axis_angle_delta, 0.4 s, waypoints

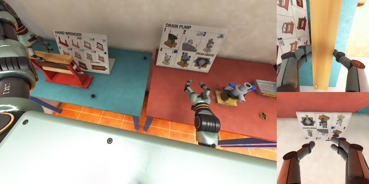R 484 -240 227, 98 1 -20, -3 100 -6, 42, tips 0 -30 146, 12 29 146, -12 29 147. L 505 683 254, 1 0 -100, -100 0 -1, 49, tips 0 33 145, 12 -33 146, -12 -33 147. Base. Camera 117 15 692, 48 9 -87, 19 -98 0

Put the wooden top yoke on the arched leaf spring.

right position: 0.0 0.0 0.0; gripper: 4.2; thumb: 0.0 0.0 0.0; index: 0.0 0.0 0.0; middle: 0.0 0.1 0.0
left position: 0.0 0.0 -1.6; rotation: 0.62 0.18 -0.77 0.6; gripper: 3.4; thumb: 0.0 -3.9 -1.7; index: 0.0 3.2 -1.0; middle: 0.0 3.2 -1.2
base: 0.0 0.0 0.0
